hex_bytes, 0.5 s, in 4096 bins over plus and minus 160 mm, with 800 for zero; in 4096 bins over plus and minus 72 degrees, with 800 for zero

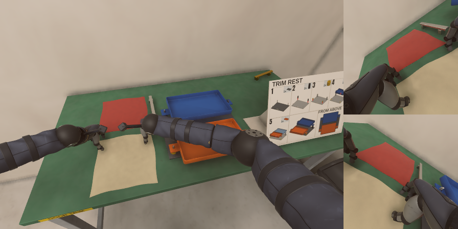R -127 601 458, -12 99 -3, -20 0 98, 34, tips 15 13 124, 15 80 125, 6 44 74, -10 40 66, -22 39 60. L -316 597 421, 12 99 3, 20 0 -98, 34, tips 15 -14 125, 15 -80 125, 6 -44 74, -10 -40 66, -21 -39 60. Base. Head 3 45. Camera 616, 0 71 71, 100 0 0

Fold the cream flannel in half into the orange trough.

7FE7FC816800800800A43800800800800800800800800800800800800800800800802800842800800800A6D800800800800800800800800800800800800800800800800800800800800
